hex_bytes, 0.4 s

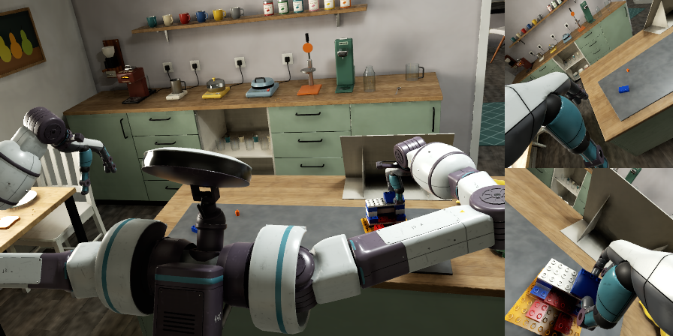R 402 852 1427, -2 100 -5, 5 5 100, 25, tips 24 26 134, 25 88 135, 9 56 79. L -558 567 1275, 0 100 0, -29 0 -96, 119, tips 21 14 152, 30 -130 154, 6 -130 154. Base. Camera 962, -5 42 90, 99 13 0

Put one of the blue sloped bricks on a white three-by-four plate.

8017FF7E8800800800C8D7F178782A7F186B817800800800800800800800800800000800800800800800800800800800800800800
